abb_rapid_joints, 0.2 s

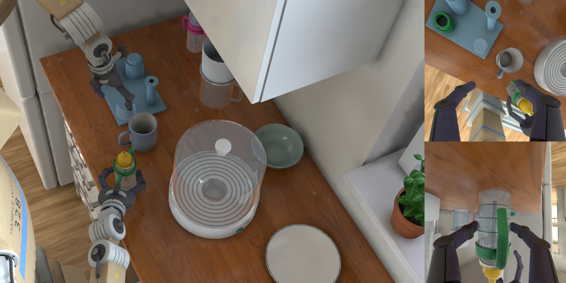R joints 36 15 -78 95 -4 -23 -50, 402 117 63, 43 82 -38, -89 46 0, 52, tips 0 -37 146, 0 32 146. L joints 120 38 -114 115 -71 9 -67, 425 263 191, 17 -3 -99, 61 -78 13, 72, tips 0 44 146, 0 -44 147. Torso joints 618. Base. Camera 181 -718 1537, 27 48 -83, 93 -37 9
T_ROB_R: MoveAbsJ [35.5,15.3,-78.0,94.5,-3.6,-23.0,-50.2], vmax, fine, tool0;
T_ROB_R: g_MoveTo 52.0;
T_ROB_R: Set_thumb [0.0,-37.0,145.7];
T_ROB_R: Set_index [0.0,31.7,146.2];
T_ROB_L: MoveAbsJ [120.0,38.2,-114.2,114.6,-71.3,8.8,-66.5], vmax, fine, tool0;
T_ROB_L: g_MoveTo 71.7;
T_ROB_L: Set_thumb [0.0,44.4,145.9];
T_ROB_L: Set_index [0.0,-43.9,146.7];
Set_torso [617.6];
Set_base [0.0,0.0,0.0];

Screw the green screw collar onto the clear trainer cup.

T_ROB_R: MoveAbsJ [35.5,15.2,-78.0,94.2,-3.6,-22.8,-50.3], vmax, fine, tool0;
T_ROB_R: g_MoveTo 37.2;
T_ROB_R: Set_thumb [0.0,-18.4,141.8];
T_ROB_R: Set_index [0.0,7.1,139.7];
T_ROB_L: MoveAbsJ [119.4,43.4,-117.3,108.3,-72.2,10.5,-58.5], vmax, fine, tool0;
T_ROB_L: g_MoveTo 72.4;
T_ROB_L: Set_thumb [0.0,44.6,145.9];
T_ROB_L: Set_index [0.0,-44.3,146.6];
Set_base [0.1,0.0,0.0];
